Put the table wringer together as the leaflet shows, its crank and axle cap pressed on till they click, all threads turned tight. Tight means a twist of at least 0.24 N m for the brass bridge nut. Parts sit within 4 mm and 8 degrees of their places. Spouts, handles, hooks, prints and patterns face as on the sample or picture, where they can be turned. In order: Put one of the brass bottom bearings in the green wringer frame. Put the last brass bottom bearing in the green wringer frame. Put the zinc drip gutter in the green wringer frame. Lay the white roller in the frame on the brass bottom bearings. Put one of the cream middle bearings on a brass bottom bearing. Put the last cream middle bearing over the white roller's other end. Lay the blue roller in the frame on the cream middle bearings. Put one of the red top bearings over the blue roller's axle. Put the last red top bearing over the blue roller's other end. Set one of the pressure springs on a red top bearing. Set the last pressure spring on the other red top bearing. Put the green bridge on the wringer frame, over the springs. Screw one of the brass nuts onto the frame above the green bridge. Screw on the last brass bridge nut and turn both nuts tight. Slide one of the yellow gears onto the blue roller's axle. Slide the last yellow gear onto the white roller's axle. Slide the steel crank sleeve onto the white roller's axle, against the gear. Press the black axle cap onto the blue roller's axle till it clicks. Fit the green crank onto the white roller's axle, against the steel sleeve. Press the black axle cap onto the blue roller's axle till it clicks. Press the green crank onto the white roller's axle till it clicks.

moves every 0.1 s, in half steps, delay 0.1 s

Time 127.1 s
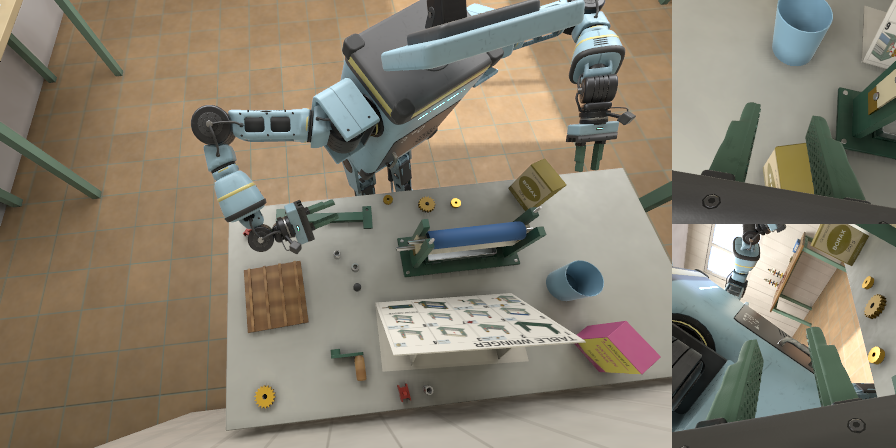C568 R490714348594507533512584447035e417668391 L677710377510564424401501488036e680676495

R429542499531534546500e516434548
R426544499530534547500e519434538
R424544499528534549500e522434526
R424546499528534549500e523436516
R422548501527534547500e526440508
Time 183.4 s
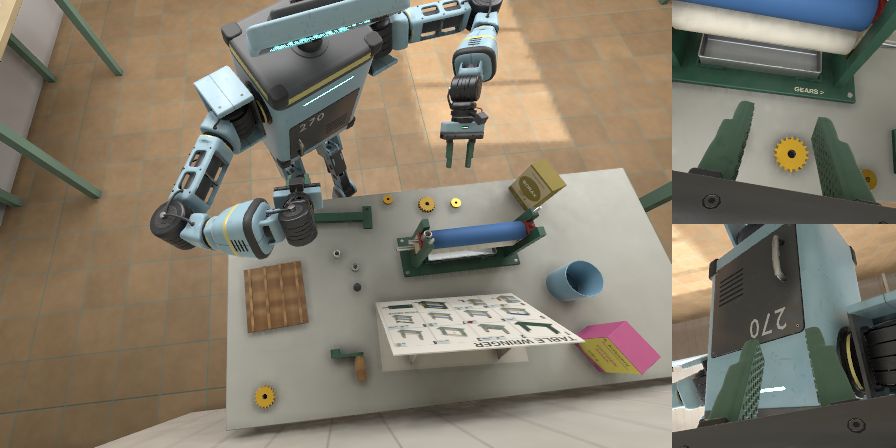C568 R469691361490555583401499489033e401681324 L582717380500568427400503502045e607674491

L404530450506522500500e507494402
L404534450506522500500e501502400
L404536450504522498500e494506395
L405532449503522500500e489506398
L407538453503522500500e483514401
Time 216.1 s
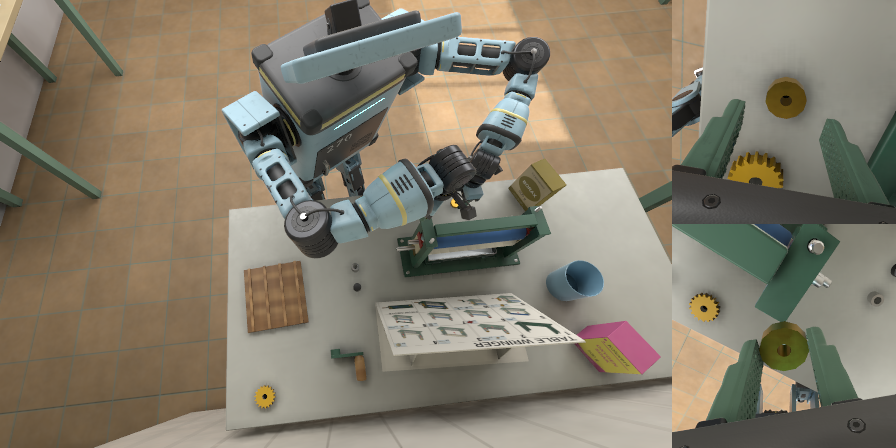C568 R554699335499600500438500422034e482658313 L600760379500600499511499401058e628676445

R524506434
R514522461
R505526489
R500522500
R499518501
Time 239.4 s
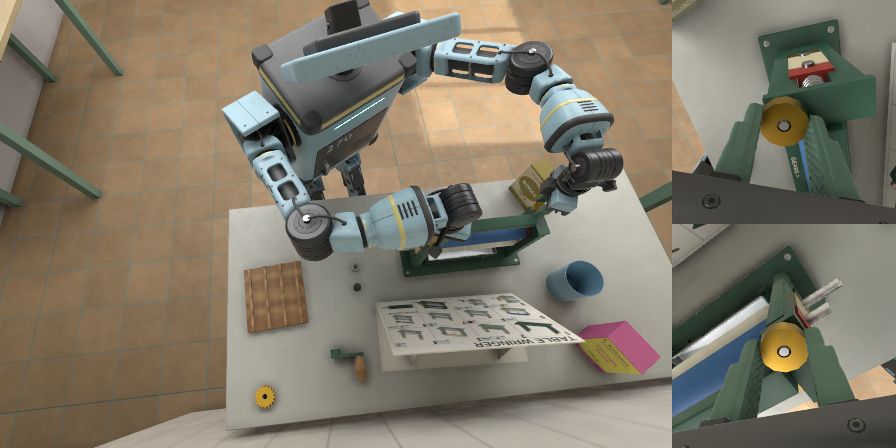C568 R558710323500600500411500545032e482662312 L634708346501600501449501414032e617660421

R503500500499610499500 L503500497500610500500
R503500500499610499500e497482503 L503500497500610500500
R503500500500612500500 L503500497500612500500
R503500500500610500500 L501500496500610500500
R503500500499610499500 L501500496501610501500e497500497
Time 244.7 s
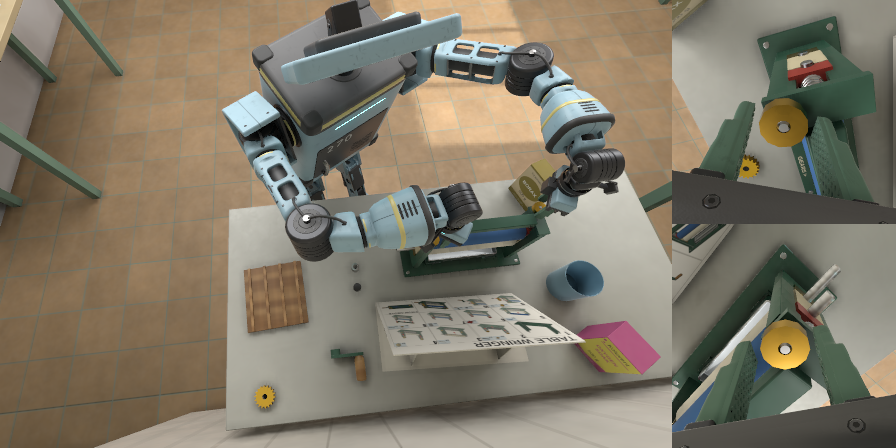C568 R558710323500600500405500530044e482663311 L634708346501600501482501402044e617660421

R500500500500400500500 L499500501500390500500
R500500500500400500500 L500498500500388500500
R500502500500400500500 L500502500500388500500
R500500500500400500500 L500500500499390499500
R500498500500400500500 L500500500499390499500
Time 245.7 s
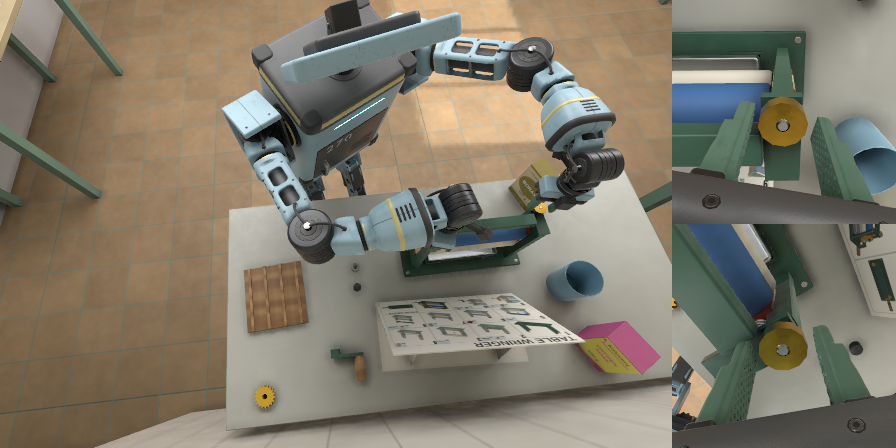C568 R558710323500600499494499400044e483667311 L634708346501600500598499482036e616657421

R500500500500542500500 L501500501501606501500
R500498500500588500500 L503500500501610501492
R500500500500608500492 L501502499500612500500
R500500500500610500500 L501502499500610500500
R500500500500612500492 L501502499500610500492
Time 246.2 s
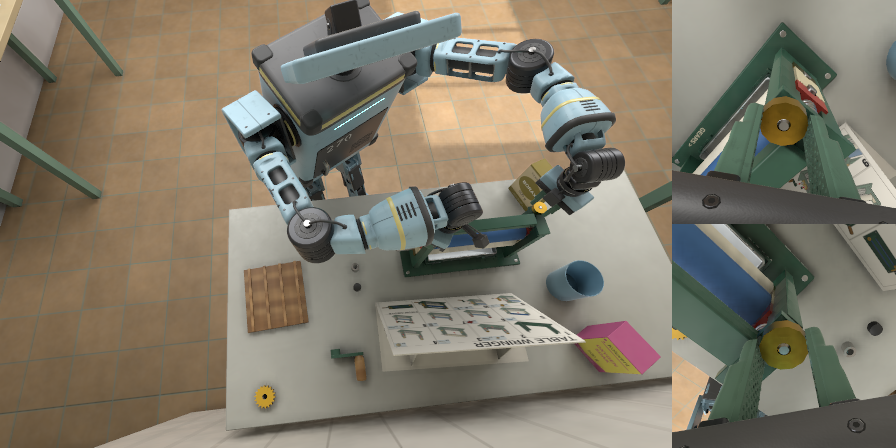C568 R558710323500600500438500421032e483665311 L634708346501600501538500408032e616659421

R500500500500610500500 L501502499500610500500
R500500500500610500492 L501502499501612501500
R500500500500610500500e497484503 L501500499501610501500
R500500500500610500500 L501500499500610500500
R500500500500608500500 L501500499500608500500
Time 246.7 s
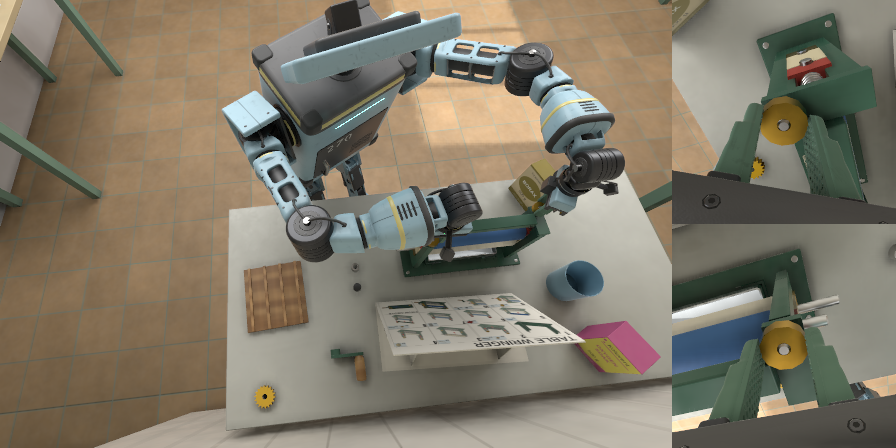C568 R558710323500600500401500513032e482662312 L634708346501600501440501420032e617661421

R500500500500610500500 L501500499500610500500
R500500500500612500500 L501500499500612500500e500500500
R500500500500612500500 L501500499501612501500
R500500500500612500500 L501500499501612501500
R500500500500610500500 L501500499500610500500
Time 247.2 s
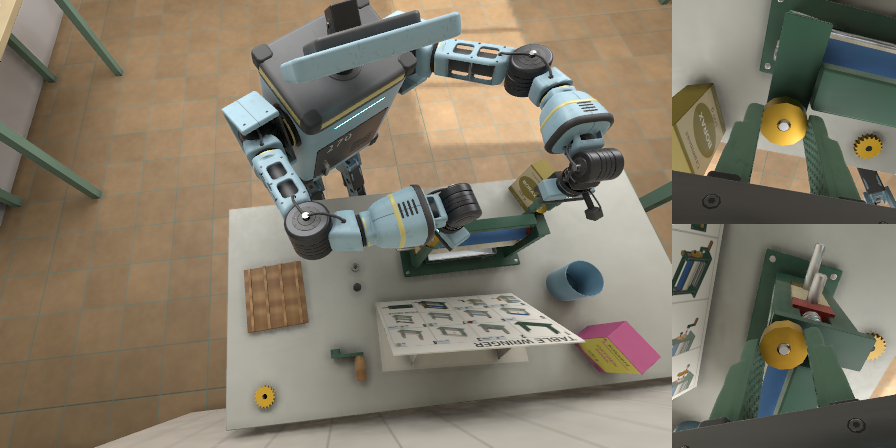C568 R558710323500600500461500592032e482660312 L634708346501600501401501511032e617662421

R500500500500610500500 L503500500500610500500
R500500500500610500500e500480506 L503500500501610501500
R501500499500610500500 L503500500501610501500
R500500500500610500500 L501500499501610501500
R501500501500610500500 L501500499501610501500
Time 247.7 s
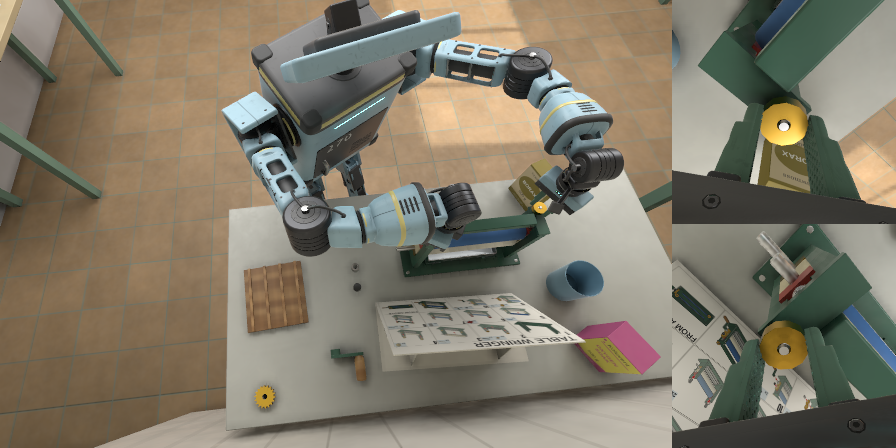C568 R558710323500600500559500581032e481656313 L634708346501600500459500591032e617664421

R501500501500610500500 L503500500501610501500
R501500501500612500500 L503500500501612499500e500496500
R501500501500610500500e502476510 L501500499501610499500
R501500501500610500500 L501500499503610500500
R501500501500610500500 L501500499503610500500
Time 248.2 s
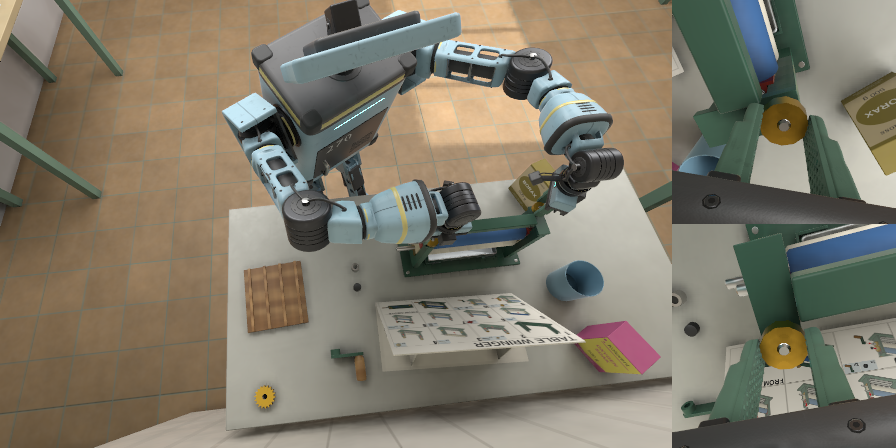C568 R558710323500600499600500491032e481651315 L634708346501600500556499583032e618665421

R501500501500610500500 L501500499500604500500
R501500501500610500500 L501500499500566500500
R501500501500602500500 L501500499500516500512
R501500501501566499500 L501500499500458500500
R501500501501518499512 L501500499499412499500
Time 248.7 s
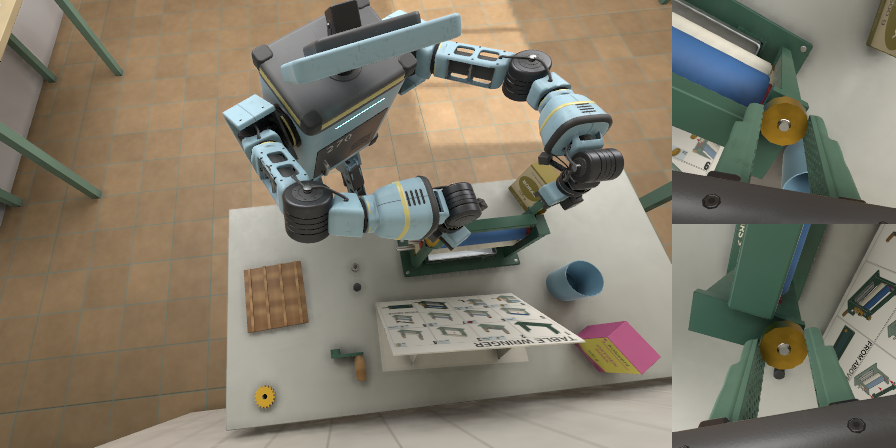C568 R558710323500600499549499413032e481646318 L634708346501600501591499542040e618665421

R501500501500458500500 L500500500499392499500
R500500500500412500500 L500500500499390499500
R501500499500392500500 L500500500500388500500e497490500
R500500497500390500500 L499500499500390500500
R499500499500390500500e498514493 L500498500499390499500
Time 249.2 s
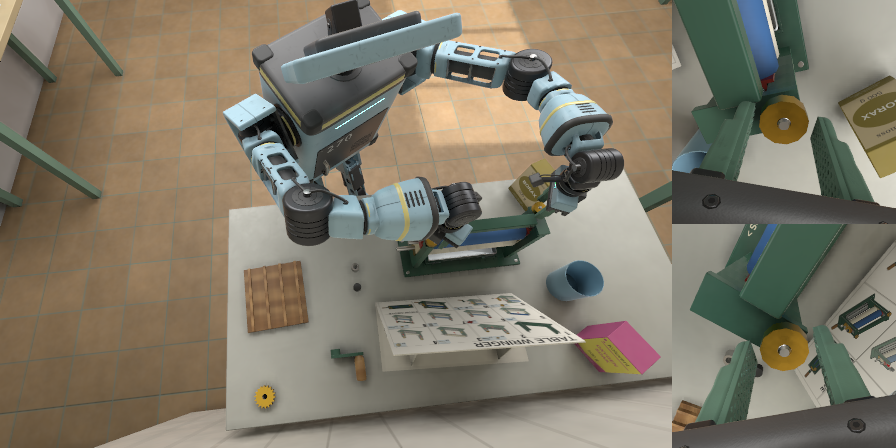C568 R558710323500600499590500456044e482651315 L634708346501600501514499599044e617664421

R500498500500390500500 L500500500499390499500
R500500500500390500500 L501500501499392499500
R499502499500390500500 L500502500500390500500
R500500500500390500500 L500500500497390500500
R500500500500390500500 L499498499499390499500
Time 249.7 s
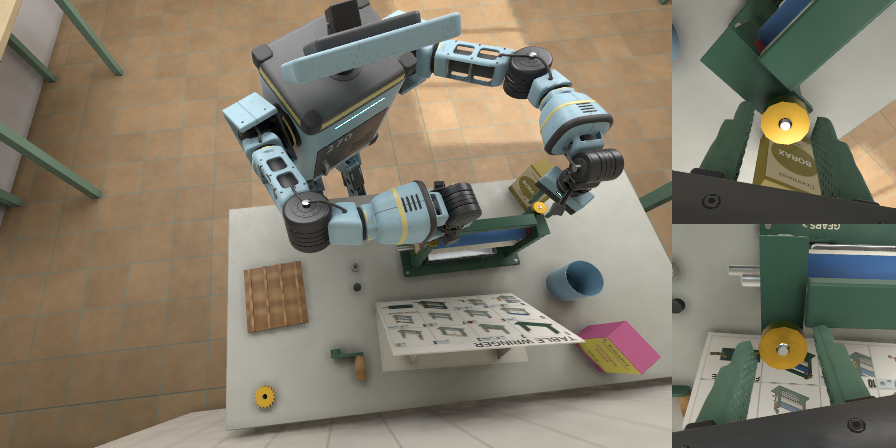C568 R558710323500600500584500555044e481655314 L634708346501600501422500562044e617663421

R500500500500392500500 L500500500500390500500
R500500500500392500500e500508497 L500500500499390499500
R500500500500390500500 L501500501499392499500
R500500500500388500500 L501500501499390499500e499488501
R500500500500390500500 L500500500500388500500
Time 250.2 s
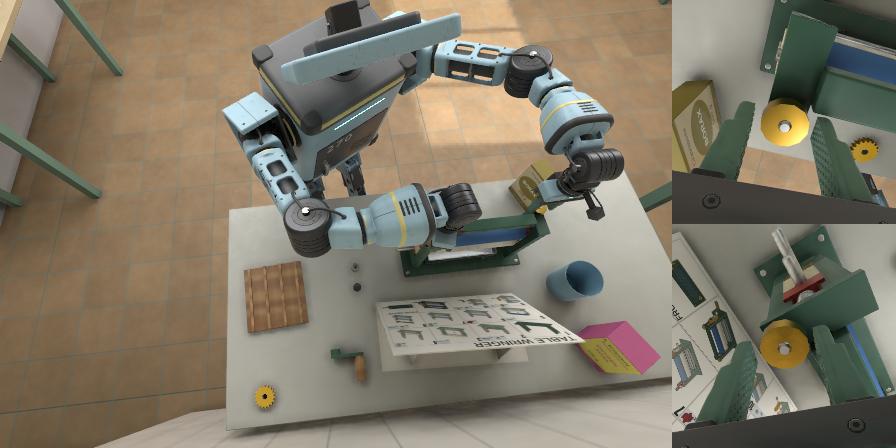C568 R558710323500600500496500600044e482659312 L634708346501600501406501466044e617661421

R500500500500390500500 L499500499500390500500
R500500500500390500500 L500498500499390499500
R500500500500390500500 L500500500499390499500
R500500500500390500500 L499500501500390500500
R500500500500390500500e500506500 L500500500500390500500
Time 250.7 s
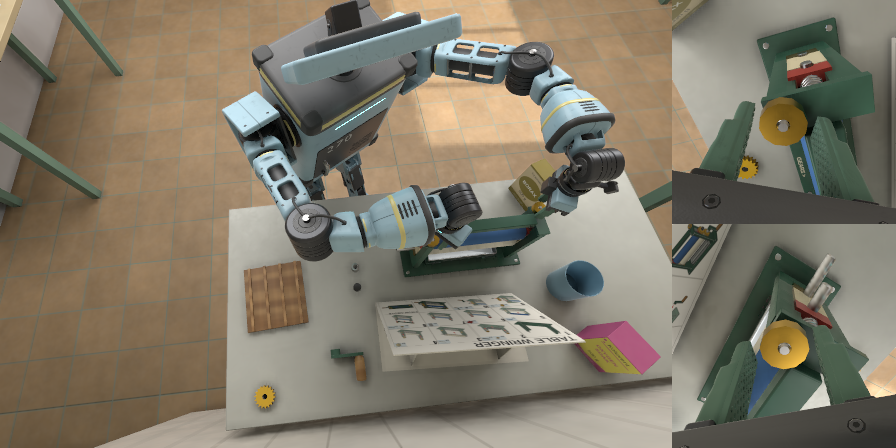C568 R558710323500600500412500548044e482663312 L634708346501600500482501402044e616660421

R500500500500390500500 L500500500499390499500
R500498500500390500500 L500500500499390499500
R500502500500390500500 L501504501500390500500
R500500500500390500500 L500500500500390500500e496486499
R500500500500390500500 L500498500499390499500
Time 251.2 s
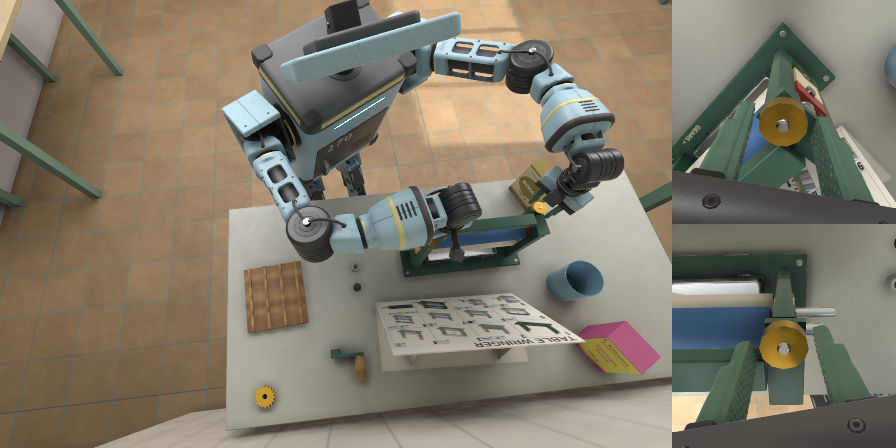C568 R558710323500600500414500449044e482665311 L635708346501600501575500434044e616658421

R500500500500390500500 L500498500499396499500
R500498500500388500500e501500501 L500498500500434500500
R500500500499396501500
R500500500500436500500
R500502500500476500500
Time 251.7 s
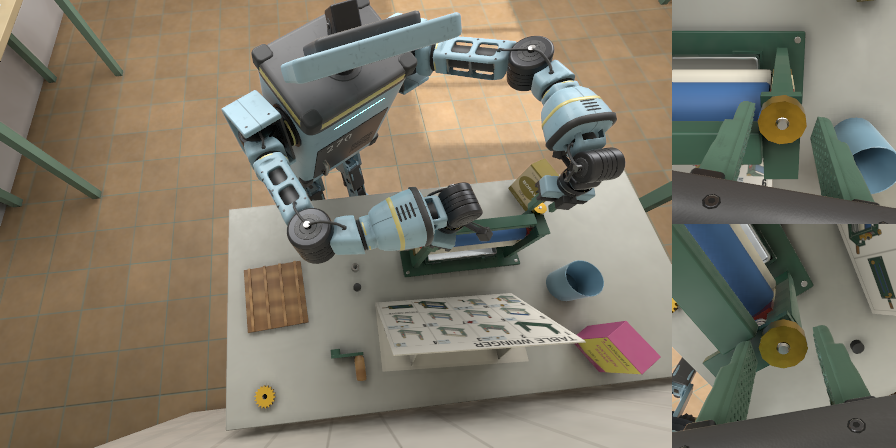C568 R558710323500600500494500400044e483667311 L634708346501600501599499488044e615656421

hold
hold
R500500500500498500500 L500500500500496500500
R500500500500494500500 L500500500500492500500
hold
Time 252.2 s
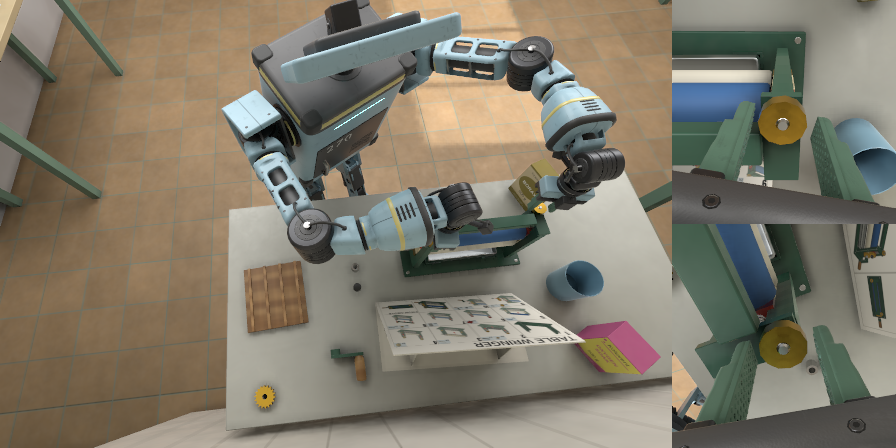C568 R558710323500600500500500400044e483667311 L634708346501600501600499490044e615656421

R500500500500506500492 L500500500500506500492
R500500500500544500500 L500500500500546500500
R500500500500586500492 L500500500500588500492
R500500500500604500492 L500500500500606500492
R501500499500608500500 L501500499501608501492
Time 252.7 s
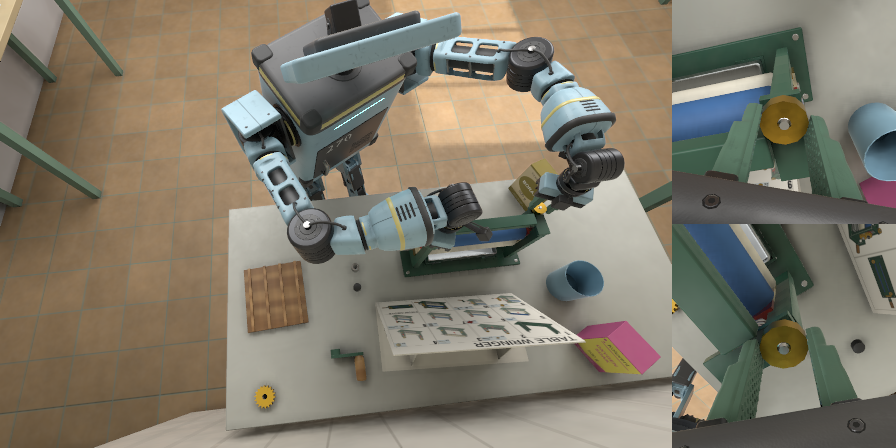C568 R558710323500600500459500409032e483666311 L634708346501600500587499450032e616658421

R501500499500610500492 L501500499501610501500
R501500499500610500500e499486501 L501500499501612501492
R501500499500608500492 L501500499501612501500
R501500499500608500500 L501500499501610501500
R501500499500610500500 L501500499501610501500
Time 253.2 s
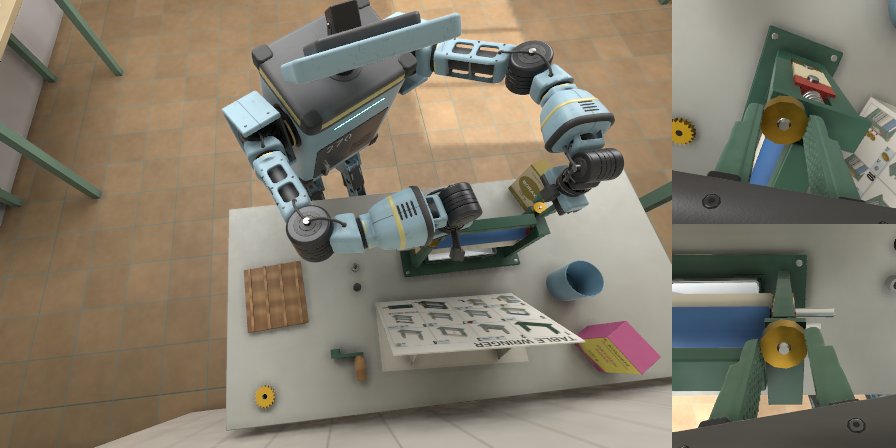C568 R558710323500600500401500487032e482664311 L634708346501600500501500400032e617660421

R501500499500608500500 L501500499500608500500e500500500
R501500499500608500500 L501500499500610500500
R501500499500610500500 L501500499500612500500
R503500500500608500500 L501500499501610501500
R503500500500608500500 L501500499501610501500
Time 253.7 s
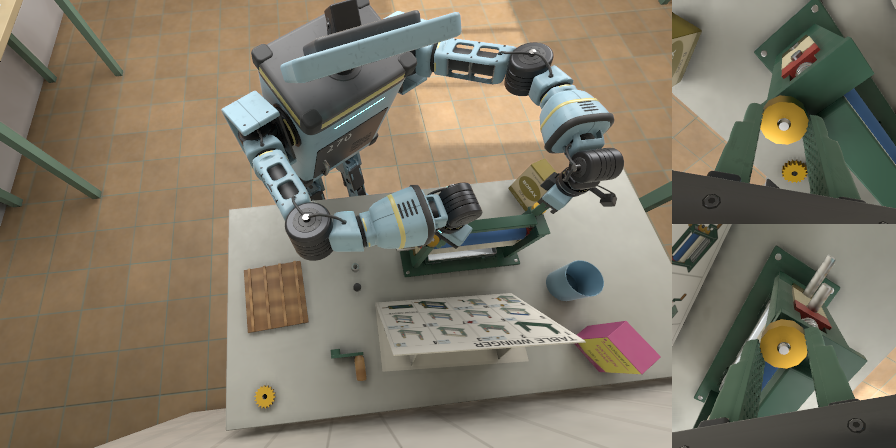C568 R558710323500600500437500577032e482661312 L634708346501600500415501447032e617662421

R503500500500610500500e499482504 L500500497500612500500
R503500500500610500500 L500500497500612500500
R503500500500608500500 L500500497501610501500
R503500500500606500500 L500498497501610501500
R503500500500608500500 L500498497501610501500e499498499
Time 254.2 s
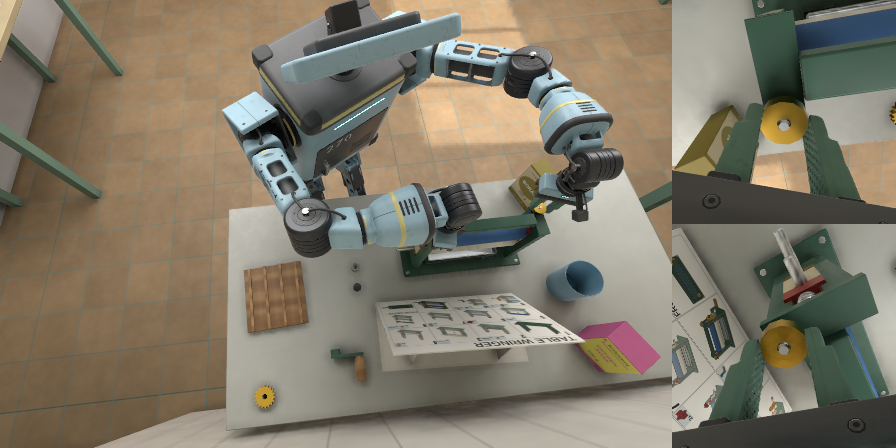C568 R558710323500600500533500594032e482657313 L634708346501600501412501547032e617664421

R503500500500608500500 L500498497501610501500
R503500500500610500500 L500498497501612501500
R503500500500610500500e502478510 L500498497500610503500
R503500500500614500500 L500498497501612501500
R503500503500616500492 L500500497500616500500
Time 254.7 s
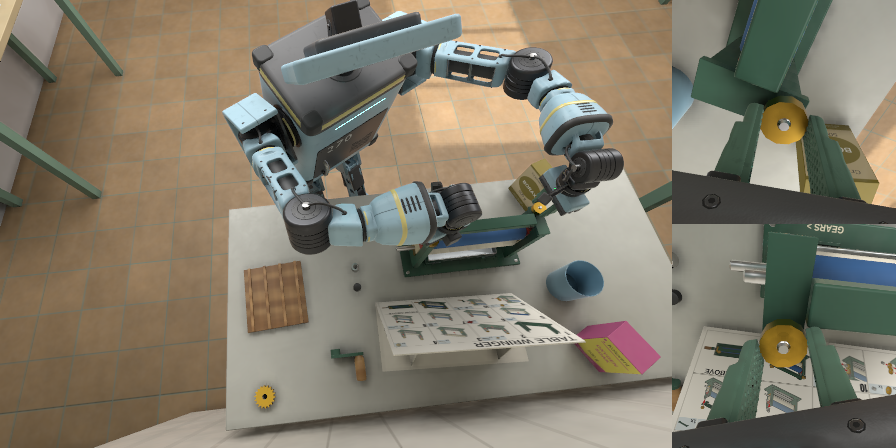C568 R558710323500600500597500524035e481653315 L634708347501600501492499600034e617664421

R503500503500612500500 L500500497500616500492
R504500501500610500500 L500500497501614501500
R504500501500612500500 L500500497501614501500
R503500500500606500500 L500502497501608501500
R503500500499568499500 L499502499500570500500
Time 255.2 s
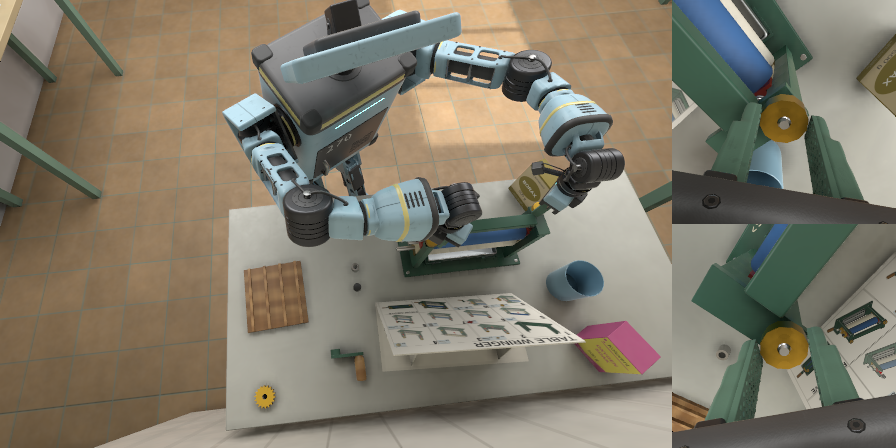C568 R558710323499600500571500430035e482648317 L634708346501600501582499558035e617666420

L499502499500518500510
R501500499500504500500 L499502499500460500500
L500500500500414500500e499490501
R501500499500500500492 L501498501499394499500
L503500500499392499500
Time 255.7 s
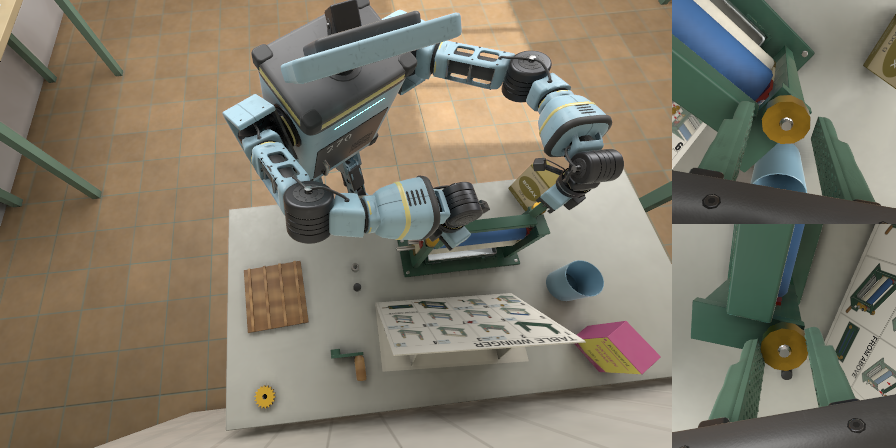C568 R558710323500600499555500417032e482648317 L634708346501600501567499574045e617665420

L501500499500392500500
L500500500500390500500
L500500500499390499500
L500500500499390499500
L500500500499392499500
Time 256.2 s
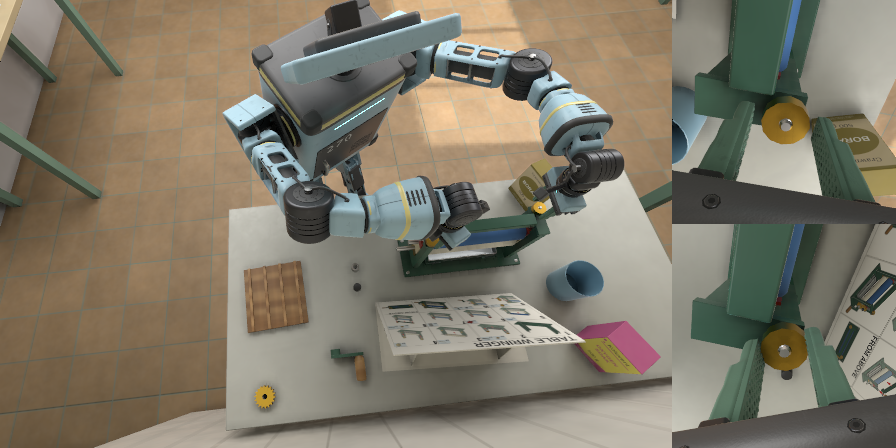C568 R558710323500600499555500417032e482648317 L634708346501600501471500596045e617664420

L500500500499400499500
L501500499499436501500
L501500499499484501492
L500502500500540500500e499494501
L500502500500584500492
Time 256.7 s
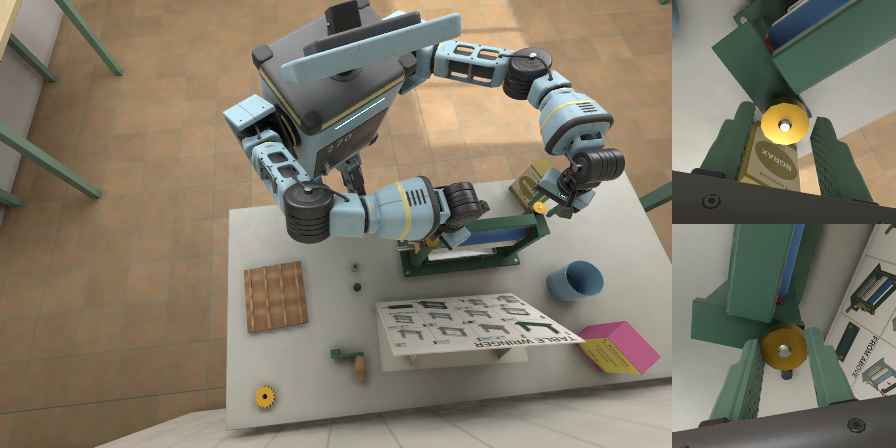C568 R558710323499600499555500417032e482648317 L634708346501600500427500568037e617663421

L500500500501602501500
L501500499501604501500
L501500499500604500492
L503500497500600500500
L500500497500564500500
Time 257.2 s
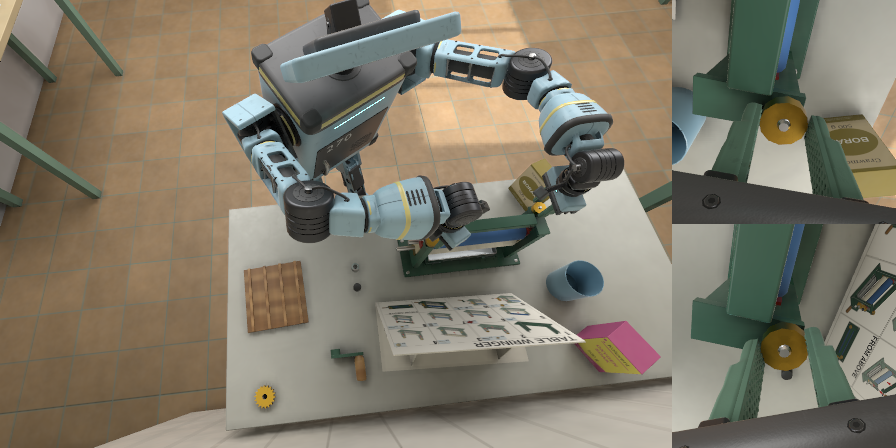C568 R558710323499600499555500417032e482648317 L634708346501600500510500599035e617664421

hold
L500500497
hold
R501500499501500499512 L500500497500508500500
L500500497500544500500
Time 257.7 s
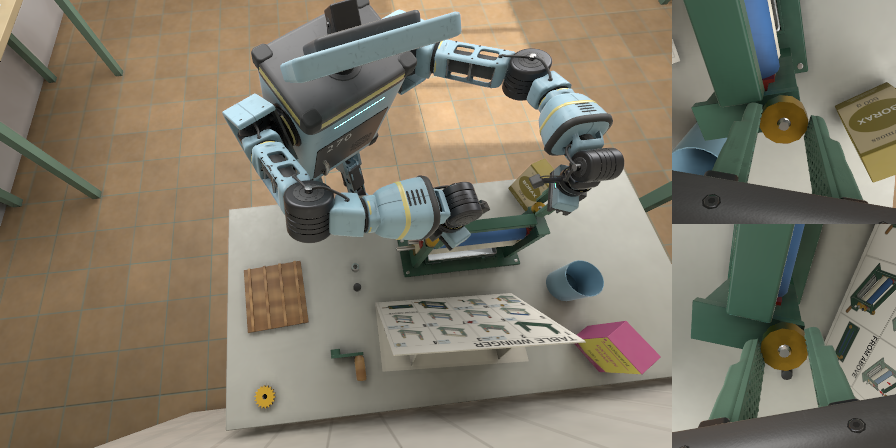C568 R558710323500600499555500417033e482648317 L634708346501600500529499596034e617665421

R499502499500492500500 L500500497500582500500
R499502499500454500500 L500500497501600501500
R500500500500416500500 L499500499501600501500
R500500500500398500500 L499500499500566500500
R500500500500392500500e500512494
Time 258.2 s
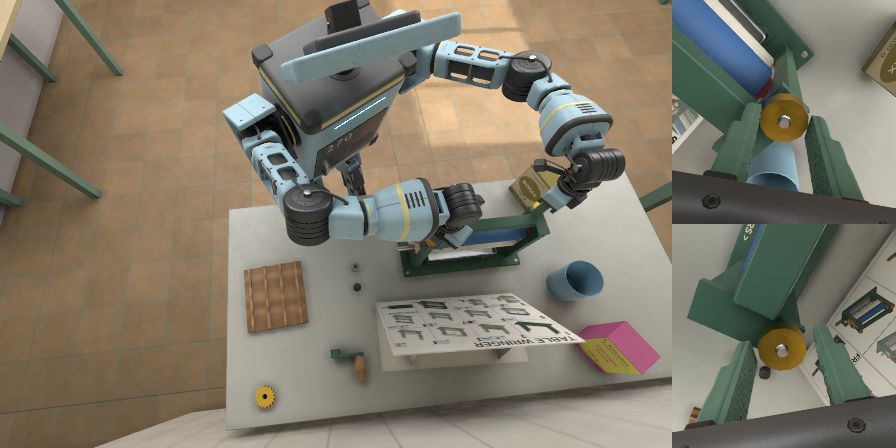C568 R558710323500600500585500447044e482651316 L634708346500600500585499552035e618666420

R499500499500392500500 L500500500501506499500
R499498499500392500500
R499500499500392500500
R500500500500392500500
R500500500500392500500
